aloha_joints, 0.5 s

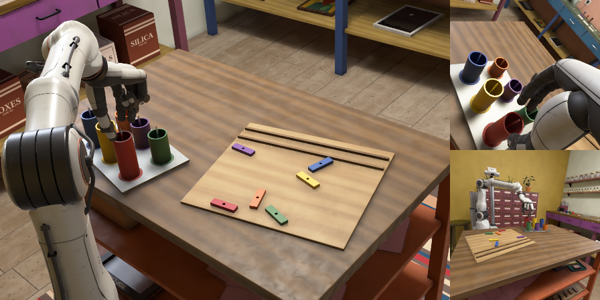R joints -43 -2 101 -36 58 19, 496 348 157, 1 -1 -100, 96 30 1, 54, tips 21 29 177, 34 104 178, 9 104 178, -14 58 93, -30 56 84. Torso joints 351. Base. Camera -312 -599 902, 64 51 -57, 57 -82 -10
[-0.747, -0.041, 1.763, -0.632, 1.004, 0.334, 0.39, 0.021, 0.029, 0.177, 0.034, 0.104, 0.178, 0.009, 0.104, 0.178, -0.014, 0.058, 0.093, -0.030, 0.056, 0.084, 0.351, 0.000, 0.000, 0.000]

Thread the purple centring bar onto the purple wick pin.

[-0.747, -0.038, 1.733, -0.633, 1.039, 0.310, 0.40, 0.021, 0.027, 0.177, 0.034, 0.107, 0.179, 0.008, 0.101, 0.177, -0.014, 0.057, 0.094, -0.030, 0.056, 0.084, 0.351, 0.000, 0.000, 0.000]
